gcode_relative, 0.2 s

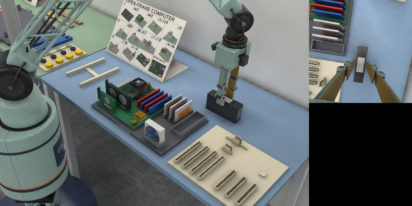R 811 121 875, -1 0 -100, 68 73 -1, 54. Base. Camera 521 -1058 1744, 0 79 -61, 100 0 1

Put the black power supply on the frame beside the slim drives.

G91 G1 X-0.2 Y0.6 Z-3.8
